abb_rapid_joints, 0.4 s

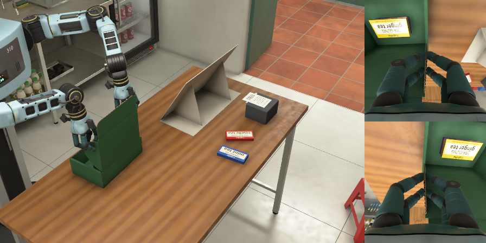R joints 93 30 -96 93 82 -81 -22, 529 -92 971, 19 -1 -98, 6 100 0, 0, tips 19 -7 130, 19 5 130, -19 6 130, -19 -6 130. L joints 99 35 -105 88 -89 72 131, 561 143 972, 18 -4 -98, 21 98 0, 0, tips 19 8 130, 19 -4 131, -19 -6 130, -19 6 130. Torso joints 716. Base. Camera 1302 -1032 1984, -32 73 -61, 92 39 0
T_ROB_R: MoveAbsJ [93.0,30.0,-96.2,93.3,82.3,-80.6,-22.5], vmax, fine, tool0;
T_ROB_R: g_MoveTo 0.0;
T_ROB_R: Set_thumb [18.8,-6.9,129.8];
T_ROB_R: Set_index [18.6,5.2,130.1];
T_ROB_R: Set_middle [-18.6,6.3,130.2];
T_ROB_R: Set_ring [-18.6,-5.9,130.3];
T_ROB_L: MoveAbsJ [99.3,34.8,-105.0,88.1,-88.9,72.4,131.2], vmax, fine, tool0;
T_ROB_L: g_MoveTo 0.0;
T_ROB_L: Set_thumb [18.6,7.6,130.2];
T_ROB_L: Set_index [18.6,-4.4,130.5];
T_ROB_L: Set_middle [-18.6,-6.1,130.5];
T_ROB_L: Set_ring [-18.6,6.1,130.2];
Set_torso [715.6];
Set_base [0.0,0.0,0.0];

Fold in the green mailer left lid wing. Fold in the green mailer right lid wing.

T_ROB_R: MoveAbsJ [94.6,29.9,-101.7,106.2,68.2,-79.0,2.9], vmax, fine, tool0;
T_ROB_R: Set_thumb [18.6,19.2,112.0];
T_ROB_R: Set_index [18.6,-31.6,98.2];
T_ROB_R: Set_middle [-18.6,-32.0,97.3];
T_ROB_R: Set_ring [-18.6,31.1,98.8];
T_ROB_L: MoveAbsJ [100.9,41.0,-109.4,106.2,-106.3,65.1,157.8], vmax, fine, tool0;
T_ROB_L: Set_thumb [18.6,-21.0,110.8];
T_ROB_L: Set_index [18.6,33.7,97.3];
T_ROB_L: Set_middle [-18.6,32.2,97.6];
T_ROB_L: Set_ring [-18.6,-31.4,98.9];
Set_base [0.0,-0.1,0.0];
